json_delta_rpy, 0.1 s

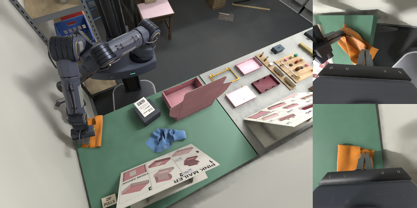R 562 -265 847, 27 -20 -94, 12 -96 24, 2. L 414 -272 855, 61 16 -78, -75 -21 -63, 2. Base. Camera 857 116 1754, -45 6 -89, 19 98 -3

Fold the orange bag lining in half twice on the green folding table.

{"right": {"position": {"x": 1.9, "y": 4.7, "z": 10.9}, "rotation": {"roll": 0.7, "pitch": 0.6, "yaw": -1.5}, "grip": 0.00}, "left": {"position": {"x": 1.5, "y": 4.3, "z": 9.9}, "rotation": {"roll": -2.9, "pitch": -0.8, "yaw": 3.5}, "grip": 0.05}}
